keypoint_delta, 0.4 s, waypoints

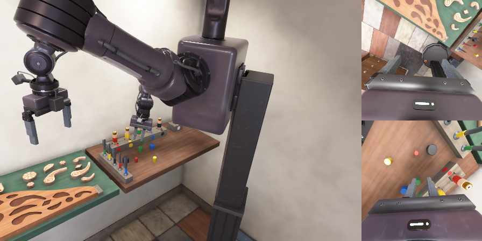R -168 655 1119, -15 99 0, -99 -15 -3, 27. L -350 365 623, 0 100 0, 36 0 93, 110. Base. Camera 765, 4 43 90, 100 -9 0

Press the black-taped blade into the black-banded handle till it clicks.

R456515432499497460508502504 L500500500 B500500500
